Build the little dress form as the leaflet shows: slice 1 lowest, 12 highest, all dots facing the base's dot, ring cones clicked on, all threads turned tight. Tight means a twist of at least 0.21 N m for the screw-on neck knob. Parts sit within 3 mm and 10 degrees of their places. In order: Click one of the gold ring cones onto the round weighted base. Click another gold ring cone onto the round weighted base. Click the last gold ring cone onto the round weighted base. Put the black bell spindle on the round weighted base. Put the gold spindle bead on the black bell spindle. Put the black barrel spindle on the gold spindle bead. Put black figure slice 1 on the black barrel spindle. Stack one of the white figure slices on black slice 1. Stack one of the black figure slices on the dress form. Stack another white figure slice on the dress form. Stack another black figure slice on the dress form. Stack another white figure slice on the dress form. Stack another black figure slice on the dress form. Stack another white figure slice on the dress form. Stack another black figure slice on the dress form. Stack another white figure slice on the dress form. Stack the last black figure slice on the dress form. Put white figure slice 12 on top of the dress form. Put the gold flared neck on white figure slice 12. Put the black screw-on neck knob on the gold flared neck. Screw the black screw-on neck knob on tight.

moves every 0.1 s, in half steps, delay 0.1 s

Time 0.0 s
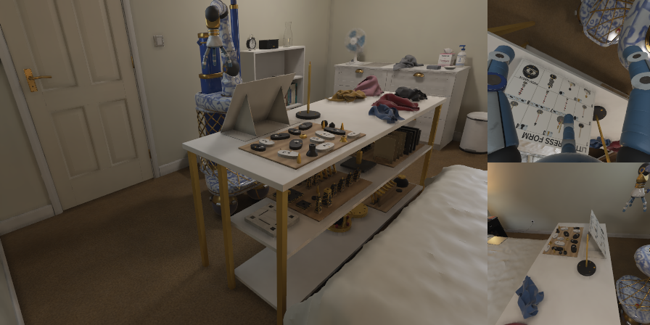C524 R461542681500600500575500566142t500418647i571541647m429541647e466472762

hold
R500496500
R500484500e500484500
R500470500e500468500
R500456500e500456500
R500446500e500456500
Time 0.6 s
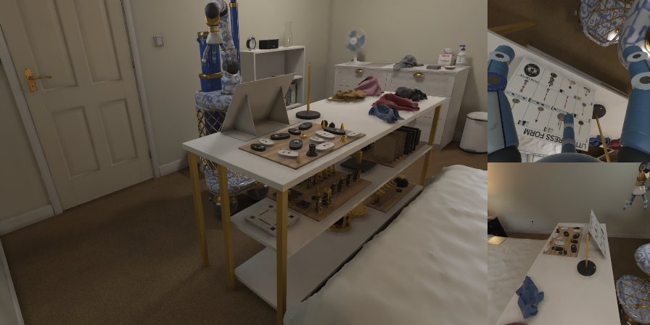C524 R461538681500600500575500566142t500418647i571541647m429541647e466469762

R500446500e500456500
R500454500e500456500
R500456500e500456500
R500456500e500456500
R500456500e500456500
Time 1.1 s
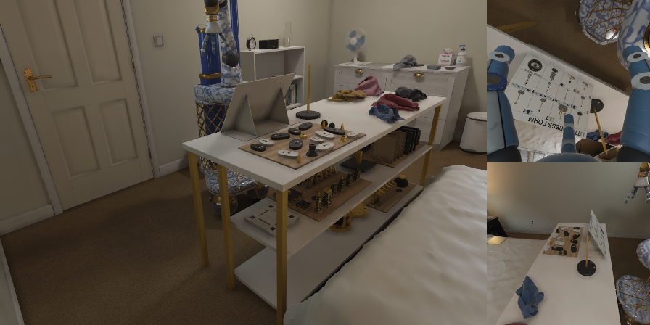C524 R461525681500600500575500566142t500418647i571541647m429541647e466458762

R500458500e500456500
R500456500e500456500
R500458500e500456500
R500466500e502456499
R500480500e502468499
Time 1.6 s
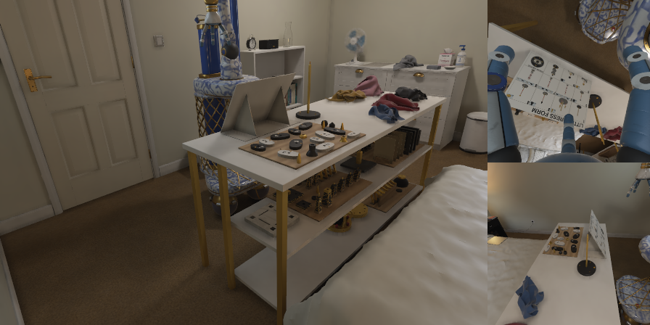C524 R461514681500600500575500566142t500418647i571541647m429541647e466446762

hold
hold
hold
hold
hold
B502498500
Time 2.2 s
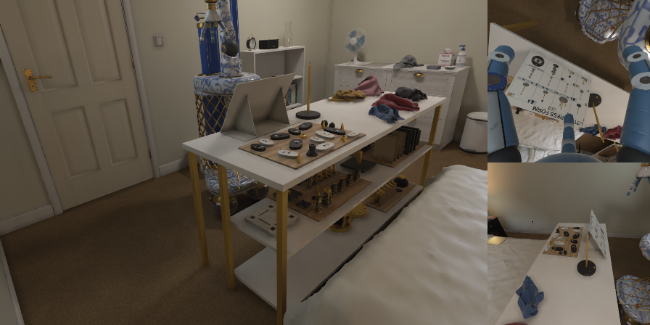C524 R461512681500600500575500566142t500418647i571541647m429541647e466442762

B507492500
B515483500
B523474500
B529466500
B535459500
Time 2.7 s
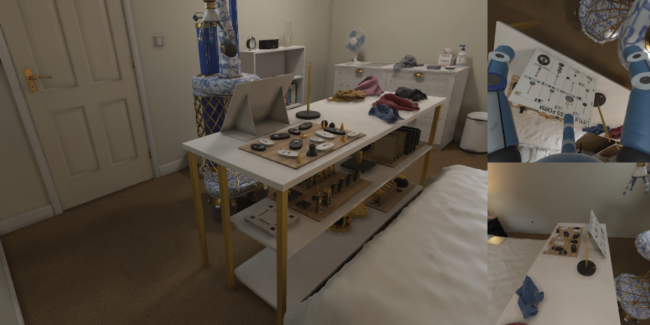C524 R459512671500600500575500566142t500418647i571541647m429541647e465442754

B540453500
B543450500
B544448500
B544449500
B543450500
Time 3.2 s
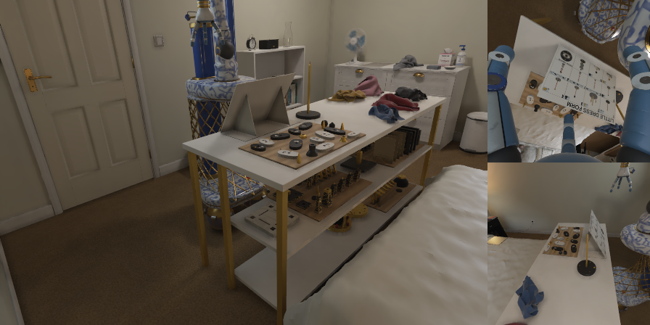C524 R454512638500600500575500566142t500418647i571541647m429541647e460442723

B539455500
B534460500
R500498503 B529467500
B522475500
B514484500
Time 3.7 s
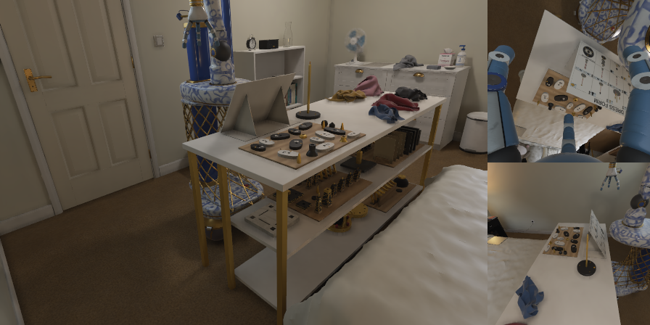C524 R450512611500600501575499566142t500418647i571541647m429541647e456442693

hold
hold
hold
hold
hold
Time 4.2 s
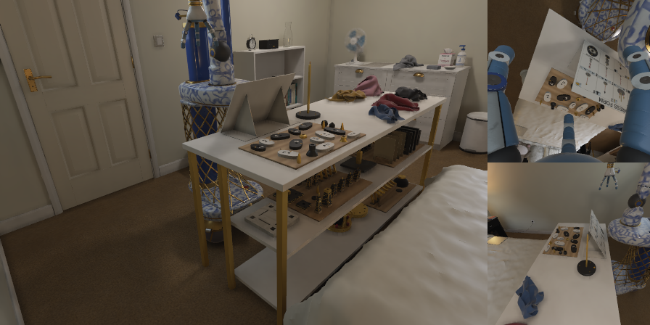C524 R450512607500600500575500566142t500418647i571541647m429541647e456442688

hold
R501496502
R503482500t500506500i495497500m505497500
R510470500t500512500i490494500m510494500
R538472501t500511500i490494500m510494500
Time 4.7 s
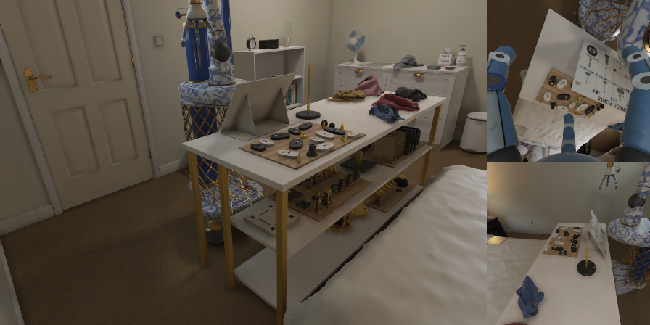C524 R450510607500600500575500566141t500422647i568539647m432539647e455442688

R568488504t500509499i491495499m509495499
R597508503t500506500i491495500m509495500
R615526504t500505500i490495500m510495500
R624540503t500506500i490494500m510494500
R625546504t500507500i490494500m510494500
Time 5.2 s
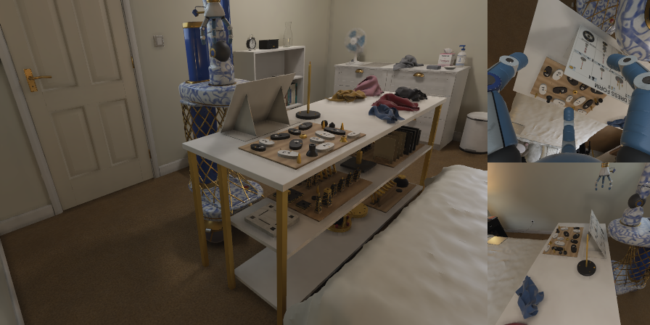C524 R472511609499600500575500566108t500435647i552530647m448530647e456442688

R624552503t500508500i490494500m510494500
R623556501t500508500i490494500m510494500
R620560498t500508500i490494500m510494500
R620562498500498497500t500508500i490494500m510494500
R618564497501496494500t500509500i489494500m511494500
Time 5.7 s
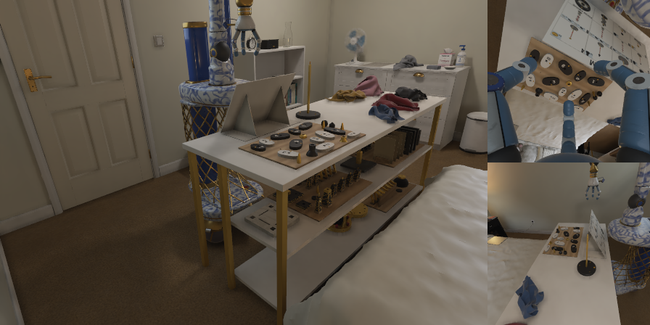C524 R504525609499600501575500566078t500447647i538522647m462522647e467442680

R618568497502496493500t500510500i489494500m511494500
R615570497502496493500t500512500i489494500m511494500
R612574496502494493500t500512500i489494500m511494500
R610576498502494493500t500512500i490494500m510494500
R610578500504492492500t500513500i495497500m505497500
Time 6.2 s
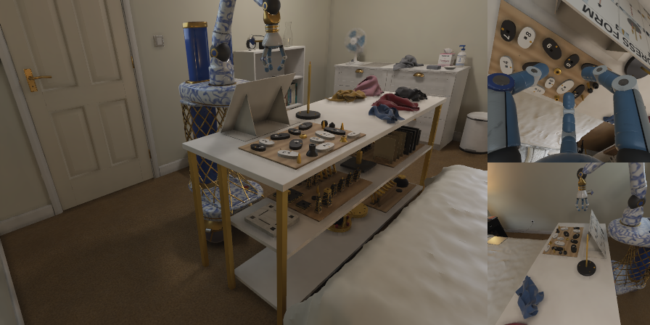C524 R533543609502600504572496569043t500463647i522513647m478513647e487446668

R610580503504492492500t500512500i496498500m504498500
R606582506504492492500t500504500i497498499m503498499
R604584510504492492500t500506497i490494495m510494495
R601586512504492492500t500503500i500499500m500500499e575560470
R601588515504494492500t500503499i498499499m502499499e574566475
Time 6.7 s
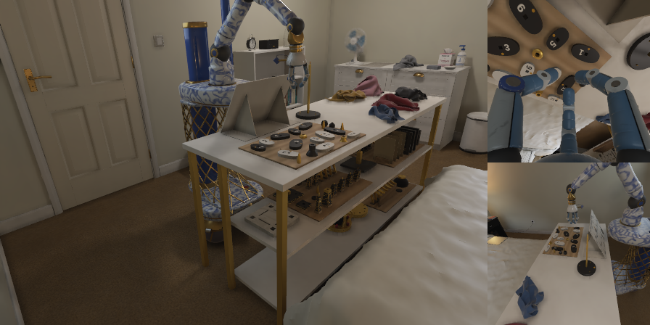C524 R561564611505599509567490574021t500477646i513508645m487508645e508458657

R600588518502494493500t500507498i493496497m506496497
R599590519504496495500t500512494i485492491m515491492
R594590520504496495500t500510496i488493494m512493494
R584590520t500494503i508505504m492505504
R570586518499498496500t500492505i511508506m489508506
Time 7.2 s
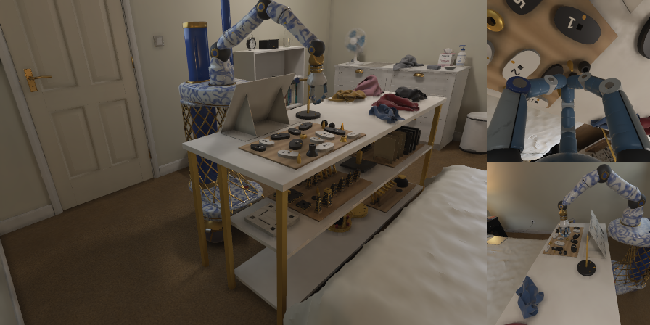C524 R586587616508599513563485576001t500488642i506502641m494502641e527478651

R547570510
R526554505
R508528501
R502510499
hold
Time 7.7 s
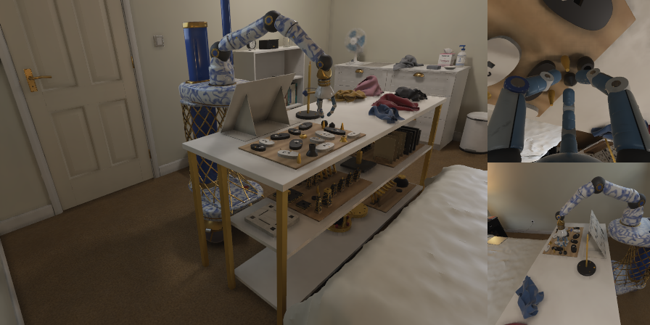C524 R595601619509599512562485577024t500480646i517510646m483510647e535492650

Ri501500500
hold
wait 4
R500514500
R500528503
R501542504
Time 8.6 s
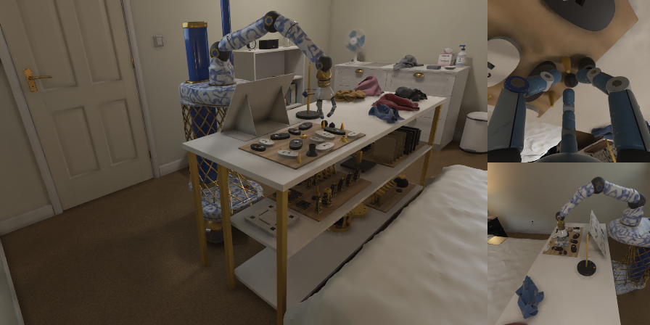C524 R594603619509599512562485577024t500480646i517510646m483510647e535493649

R500546503
R498546501
R500538500
R501522502
hold
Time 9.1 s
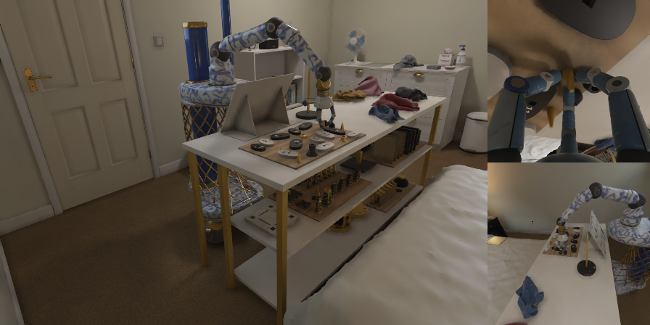C524 R595614619509599512562485577024t500480646i517510646m483510647e537500648

hold
hold
Rt500505500i496498500m504497500
hold
Rt500505500i496498500m505497500
Rt500505500i496498500m505498500
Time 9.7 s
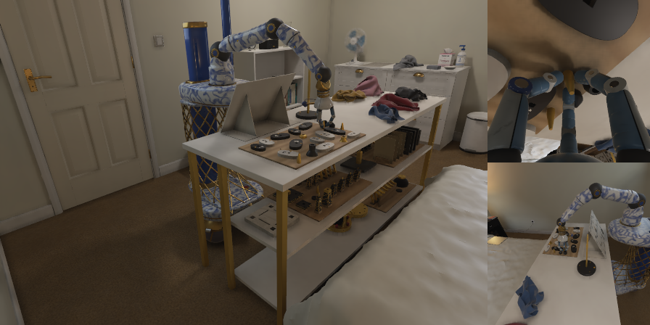C524 R595614619509599512562485577017t500484647i515508647m486508647e537500647

Rt500505500i496498500m505498500
Rt500505500i496498500m505497500
Rt500503498i495497497m505497497
Rt500511494i485491491m515491490
Rt500518489i477486483m523487482
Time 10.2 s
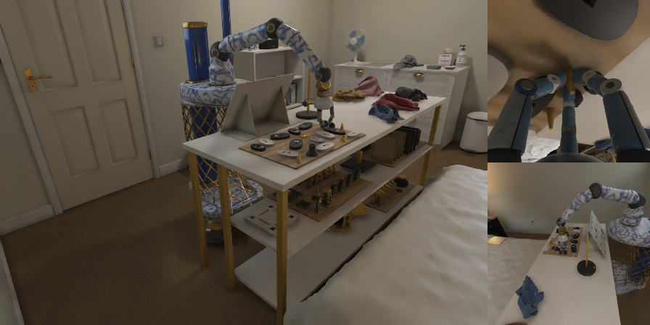C524 R595614619509599512562485577010t500488647i512507647m490506647e537500647

Rt500520488i475486481m525486481
hold
hold
R500480500m524487482e498484511
R499460506
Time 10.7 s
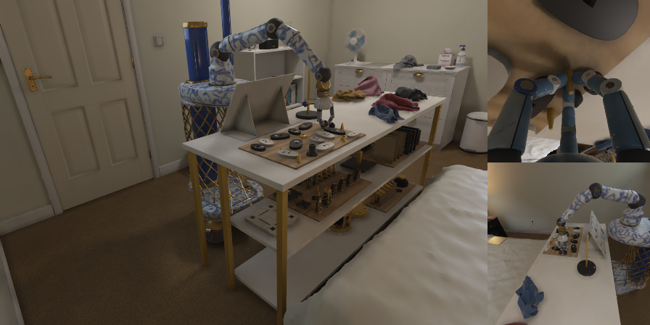C524 R595614619509599512562485577007t500489646i511506646m491505646e537500647

R503440530500492500500
R507430557500482500500
R512434586500466500500
R513450608498452501500
R514470619498442501500
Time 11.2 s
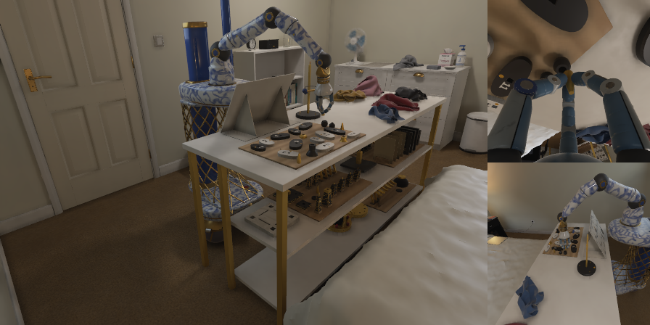C524 R596599633508599513548485587007t500489646i511506646m491505646e535488655

R515488621500438503500
R513504622501438502500
R512514620501442502500e519506553
R505528614500454500500
R500538600500466500500
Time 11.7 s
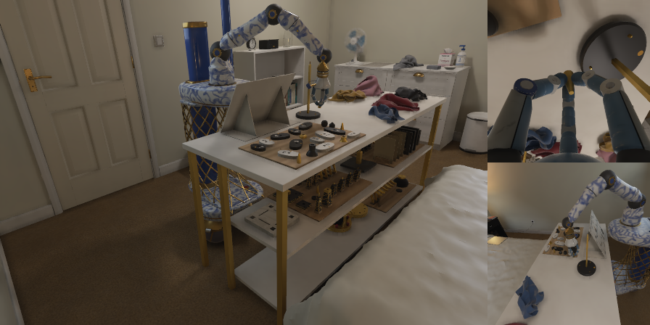C524 R599598664499599514498486599007t500489646i511506646m491505646e538484668

R496540568500482500500
R491534539500492500500
R493520518m524488483
hold
R500500500
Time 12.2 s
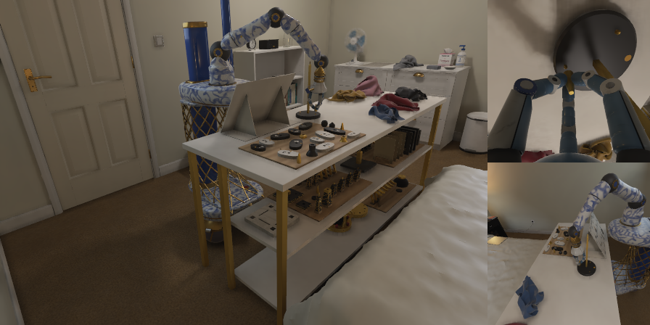C524 R598606677497599514485486598007t500489646i511506646m491505646e541488675

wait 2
R499502496
R498504494
R498506494
R496506495
R498508497
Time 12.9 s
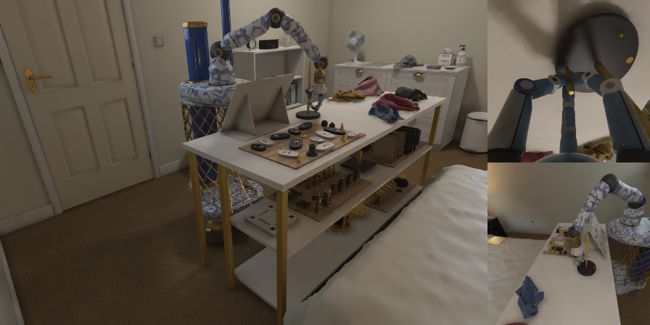C524 R597607676497599514486486598007t500489646i511506646m491505646e541488674

R499510498
R500512500
R500512500
R500512500
R500510500
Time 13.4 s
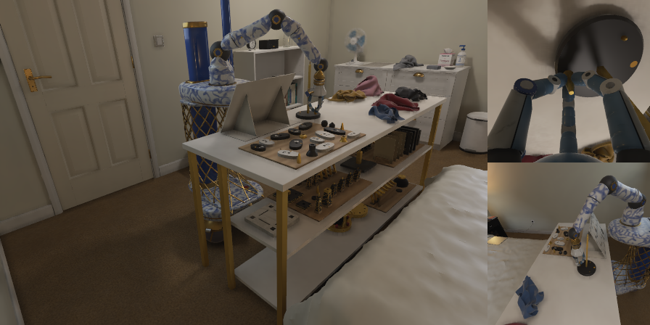C524 R597610676497599514486486598007t500489646i511506646m491505646e542490674

R500510500
R500512500
R500514500
R500500500
hold
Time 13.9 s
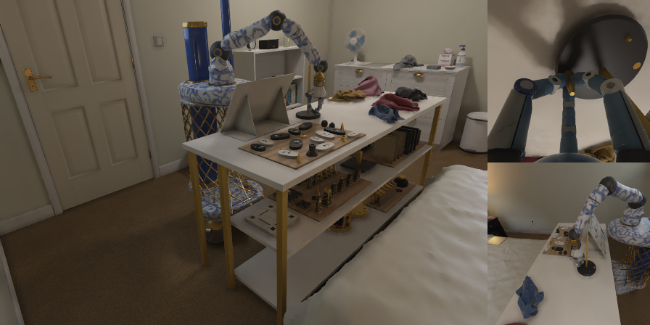C524 R597611676497599514486486598007t500490645i511507646m491505646e543491674

Ri475484481m525489482
hold
hold
hold
R500498497
R500496497
hold
R499496498
hold
hold
R500498500
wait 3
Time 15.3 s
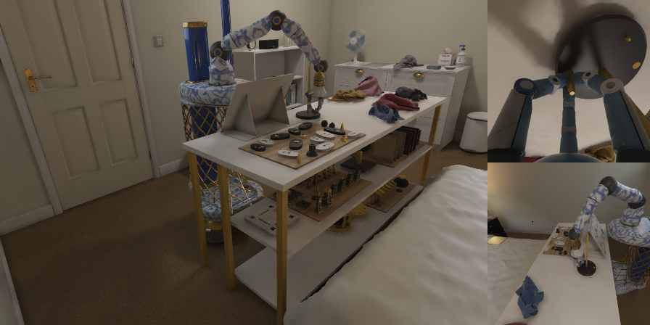C524 R597611676497599514486486598007t500490645i511507646m491506646e542491674

R500500500
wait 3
Rt500513493i482489488m518492489
Rt500504498i494497497m506498497
Rt500499500i501500500m499500500
Rt500499500i501500500m499501500
Rt500498500i501500500m499501500
Rt500498500i501501500m498501500
Rt500495500i504502500m495503500
Rt500494500i505503500m494503500
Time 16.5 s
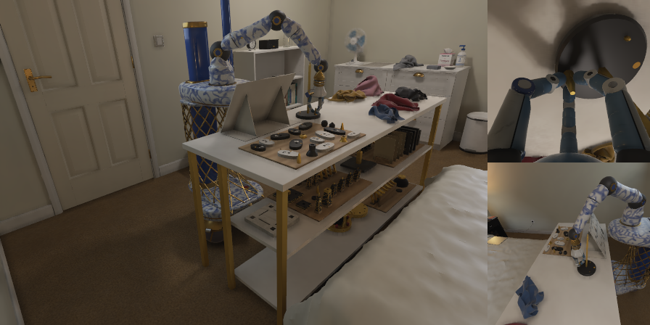C524 R597611676497599514486486598012t500487646i514508646m489507646e542491674

Rt500495501i503502500
hold
hold
hold
R499476496t500496500i503501500m497502500
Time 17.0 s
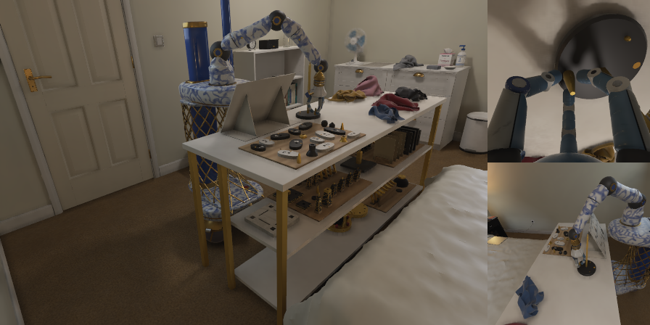C524 R597611676497599514486486598024t500481647i517510646m483510646e542491674

R500452487t500495500i503502500m496502500
R503430473
R503420458i502501500
R511424427
R516440401
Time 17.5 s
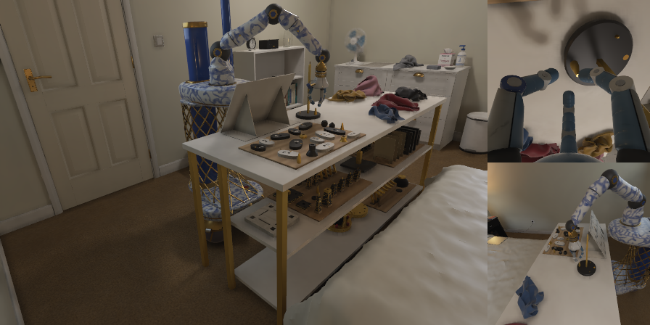C524 R598596669498599514486486598032t500476647i520512646m479512646e538484672

R519462378496504498500
R519476371491506494500
R519488371487508490500e499520466
R523498373483512488500e502524469
R529510374479512486500e506534468
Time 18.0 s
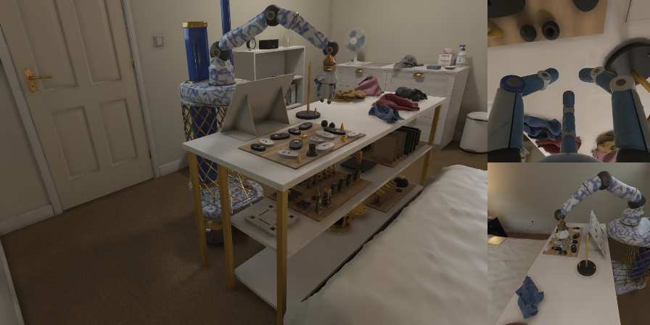C524 R604589638503600508490493599032t500476647i521512646m479512646e536486660

R534520375479512486500e511550464
R538536390483510488500
R536548408486508491500
R526552441
R516546471
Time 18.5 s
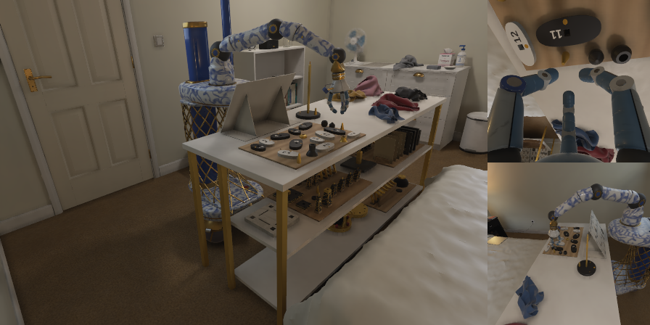C524 R613597609512599493498507600032t500476647i521512646m479512646e539501651

R507528492
R504512499
hold
hold
hold
hold
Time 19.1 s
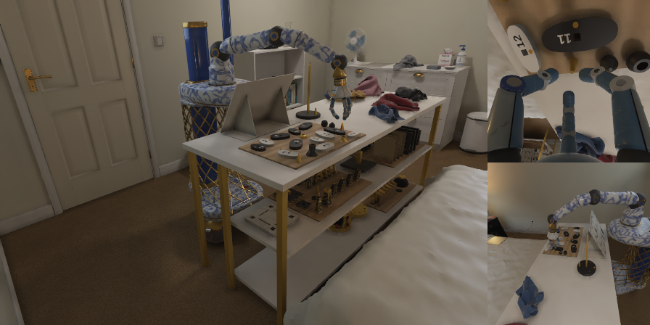C524 R614602607513599492498508600032t500476647i521512646m479512646e540509649

hold
R500500503
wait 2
R500498500
hold
R500506500
R501520502
R501534502
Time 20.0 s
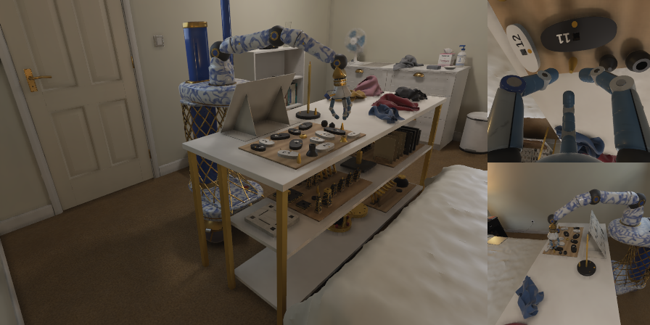C524 R614602608513599492498508600032t500476647i521512646m479512646e540509649

R501544502
R500544500
R500538500
R498526501
R500512500
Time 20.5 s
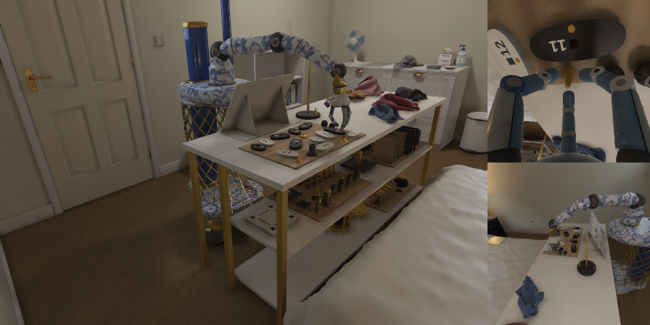C524 R615612608512599492498508600032t500476647i521512646m479512646e541517648

hold
hold
hold
Rt500505500i496498500m504498500
hold
Rt500505500i496498500
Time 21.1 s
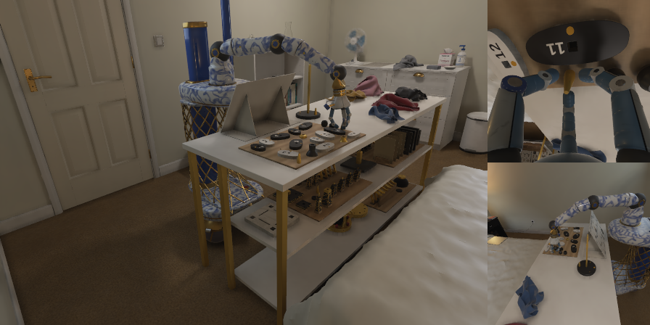C524 R615614608513599492498508600029t500478647i520511646m481511646e541518648

Rt500505500i496498500m504498500
Rt500505500i496498500m504498500
Rt500505500i496498500m504498500
Rt500505500i496497500m504498500
Rt500505500i496497500m504497500
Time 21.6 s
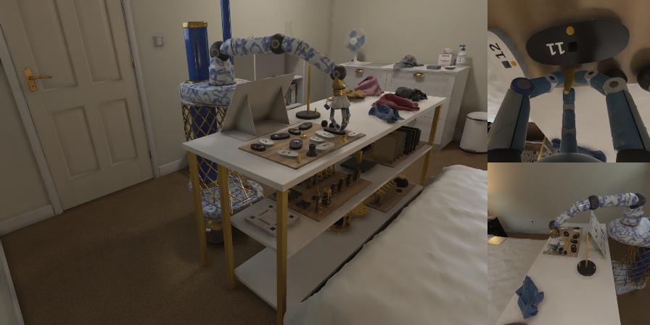C524 R615614608513599492498508600015t500486647i514508647m486508647e541518648

Rt500505500i496497500m504497500
Rt500501500i498499500m504497500
Rt500508496i490495495m509495495
Rt500515491i481489487m519489487
Rt500519488i477487483m522488483
Rt500514492i482489488m517490488
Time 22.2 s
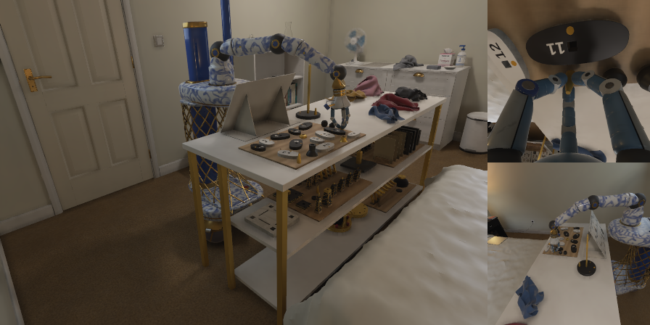C524 R615614608513599492498508600008t500490646i511506647m490506646e541518648

Rm517491489
hold
Ri482489488
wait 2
R501478502
R507456510500502500500
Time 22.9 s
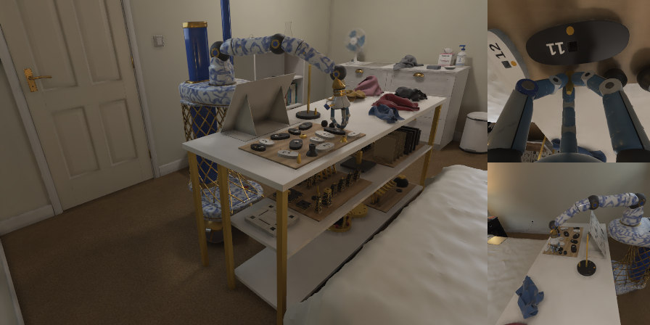C524 R615614608512599492498508600007t500490646i511506646m490506646e541518648

R520440537500508500500
R530438570500516500500
R536448603500526500500t500514492i480489486m518491488
R536464623501536502500t500516490i478487484m520489486
R532478633501546502500t500518489i476486482m523488484
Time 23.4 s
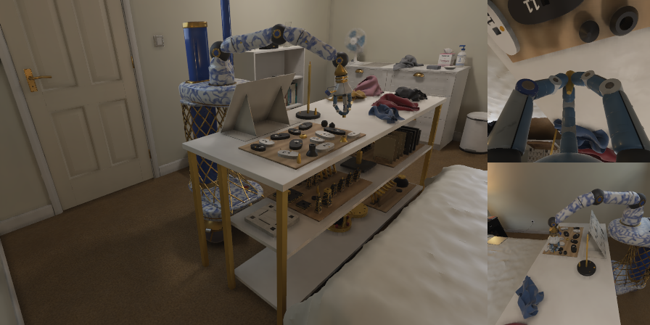C524 R621600624512599490513508599007t500490646i511506646m490506646e544507657

R524484637501554502500t500519488i475485480m524487482e520488600
R515486638501558502500
R508488638500562500500
R493490635500564500500
R477492634501566502500
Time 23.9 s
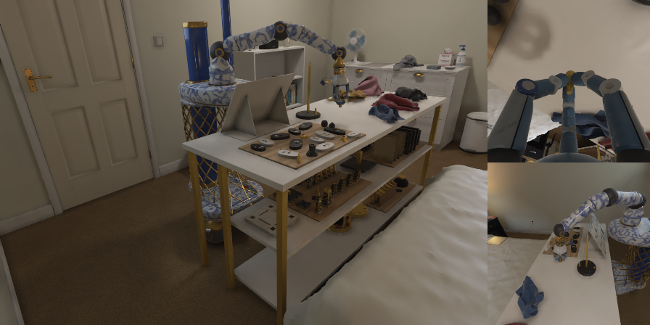C524 R625596659506599486559508580006t500491646i511506646m490506646e548503682

R457496629501564502500
R439502623501560502500
R421508611501554502500
R409516595501548502500e461456581
R402528573501540502500
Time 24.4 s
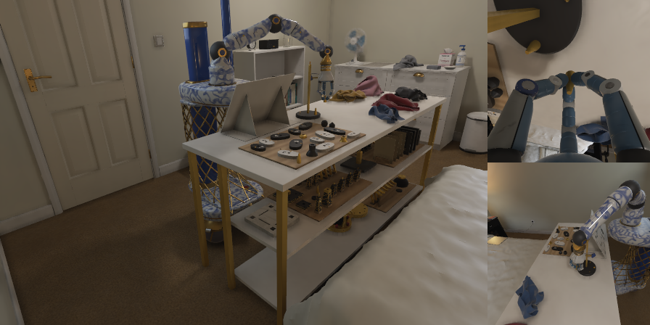C524 R610596691499599485592507539006t500491646i511506646m490506646e542494705

R405536550500530500500
R429538522501516502500
R458532504500506503500
R482520496
hold
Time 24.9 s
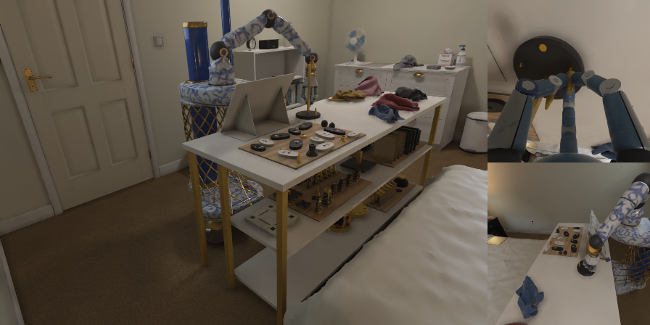C524 R592605699496599485597507521006t500491646i511506646m490506646e535487716

hold
hold
Rt500518489m524488483
R500504497
R500508497
R500510497
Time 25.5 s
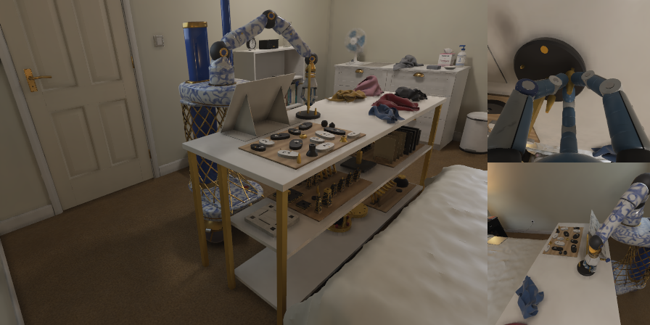C524 R592606698496599485597508522006t500491646i511506646m490506646e536488716

R502512499
R500512500
R500512500
R499510498
R499510498
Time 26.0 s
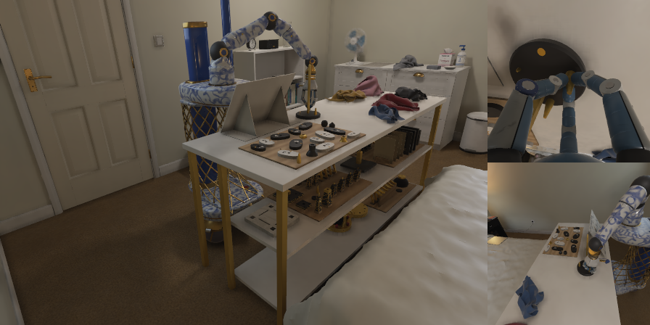C524 R592609698496599485597508522006t500491646i511506646m490506646e537490716

R500512500
R500512500
R499512498
R499514498
R500500500
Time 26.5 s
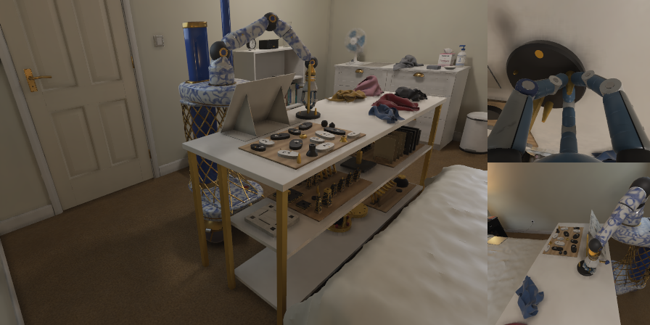C524 R592610698496599485597507522006t500491646i511506646m490506645e538491716

hold
R500500500
hold
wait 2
R499498498
R499496498
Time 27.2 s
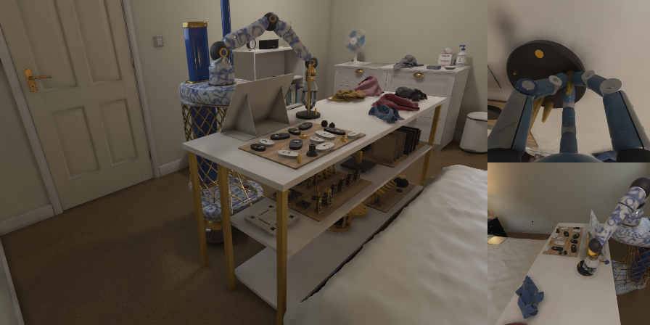C524 R592610698496599485597508522006t500491646i511506645m490506646e538491716

hold
R500496500
hold
hold
R500500500
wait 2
Rt501518489i475485481m524489483
Rt501511494i484490490m516493491
Rt500502499i497498499m503499499
Rt500499500i501500500m499500500
Rt500499500i501501500m499501500
Rt500499499i501501499m499501499
